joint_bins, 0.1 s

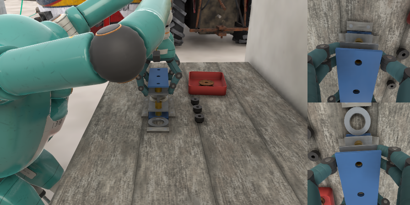R joints 126 52 -67 106 106 -99 -97, 451 -45 87, -1 1 -100, -100 -1 1, 52, tips 0 -35 145, 12 35 146, -12 35 146. L joints 145 59 -93 109 -63 82 78, 449 70 88, -1 0 -100, 100 3 -1, 52, tips 0 35 145, 12 -35 147, -12 -35 147. Torso joints 341. Base. Camera 476 -784 385, -5 91 -42, 100 4 -2

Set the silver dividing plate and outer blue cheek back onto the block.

127 128 128 129 127 129 128 75 128 128 128 128 128 128 128 128 128 127 128 128 129 127 127 129 75 128 128 128 128 128 128 128 128 128 128 128 128 128
